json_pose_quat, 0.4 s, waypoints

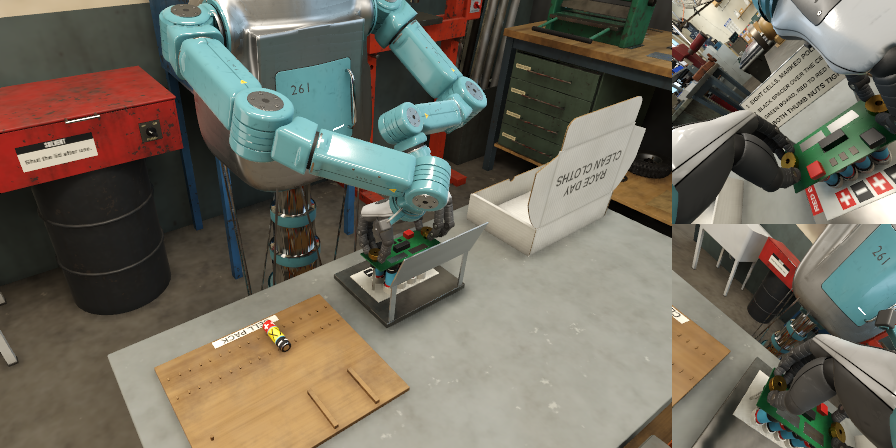R 429 -85 976, 0 0 -100, -99 11 0, 21, tips 15 30 124, 24 65 125, 6 65 126. L 435 50 976, 0 0 -100, -100 -10 0, 21, tips 15 -28 125, 24 -64 126, 7 -65 126. Base. Camera 994 -622 1557, -66 51 -55, 61 79 0
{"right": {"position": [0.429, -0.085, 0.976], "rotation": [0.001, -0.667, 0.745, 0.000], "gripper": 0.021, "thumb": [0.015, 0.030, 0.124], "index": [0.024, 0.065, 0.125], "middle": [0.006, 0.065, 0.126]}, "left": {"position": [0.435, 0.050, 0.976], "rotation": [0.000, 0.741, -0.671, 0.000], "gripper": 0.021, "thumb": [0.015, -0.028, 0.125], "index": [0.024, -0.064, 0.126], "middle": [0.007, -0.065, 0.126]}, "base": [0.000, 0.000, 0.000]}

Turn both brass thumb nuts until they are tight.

{"right": {"position": [0.429, -0.086, 0.976], "rotation": [0.003, -0.316, 0.949, -0.001], "gripper": 0.002, "thumb": [0.017, 0.048, 0.118], "index": [0.023, 0.055, 0.122], "middle": [0.006, 0.056, 0.122]}, "left": {"position": [0.435, 0.051, 0.975], "rotation": [0.002, 0.413, -0.911, -0.004], "gripper": 0.003, "thumb": [0.016, -0.048, 0.119], "index": [0.023, -0.056, 0.123], "middle": [0.006, -0.056, 0.122]}}
